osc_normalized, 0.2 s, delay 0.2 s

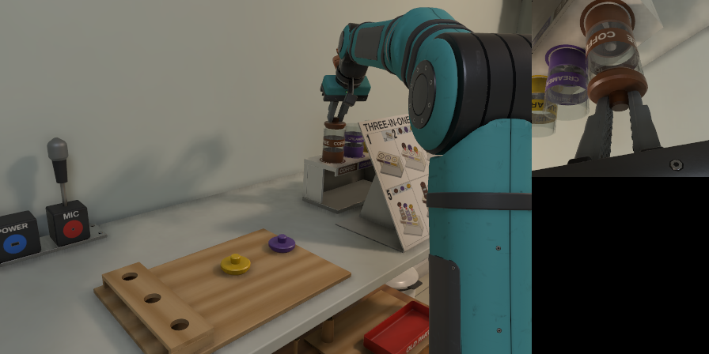R 567 -704 1067, 39 -41 -82, 72 69 0, 18. Camera 114 316 1249, 52 -79 -31, -83 -56 2

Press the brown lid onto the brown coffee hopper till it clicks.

[0.007, -0.011, -0.053, 0.000, 0.000, 0.000, 0.99]
